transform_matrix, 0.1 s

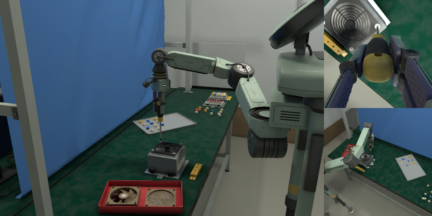R 702 -244 270, 1 1 -100, 74 -67 0, 31. Base. Camera 240 1002 712, 32 -89 -31, -94 -34 -2
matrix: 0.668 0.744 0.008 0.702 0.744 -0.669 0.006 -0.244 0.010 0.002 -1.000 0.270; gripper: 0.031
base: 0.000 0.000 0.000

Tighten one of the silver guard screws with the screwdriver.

matrix: 0.670 0.742 0.002 0.702 0.742 -0.670 0.001 -0.243 0.002 0.001 -1.000 0.268; gripper: 0.028
